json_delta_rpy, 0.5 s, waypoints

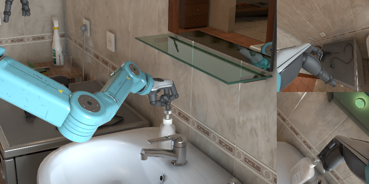R 550 -571 1044, 32 -21 -92, 77 -50 39, 0, tips 21 44 80, 18 46 124, 6 43 74. L 528 -55 1309, 0 0 -100, -100 0 0, 96, tips 15 12 123, 21 -106 124, 4 -106 125. Camera -758 -948 1587, 88 32 -34, 34 -94 -1

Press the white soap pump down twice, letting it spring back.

{"right": {"position": {"x": -1.4, "y": 0.1, "z": -21.8}, "thumb": {"thumb_x": 0.0, "thumb_y": 0.1, "thumb_z": -0.1}, "index": {"index_x": -0.7, "index_y": 2.5, "index_z": 0.4}, "middle": {"middle_x": 0.0, "middle_y": 0.0, "middle_z": -0.1}}, "left": {"position": {"x": -0.1, "y": -0.1, "z": -0.2}}}
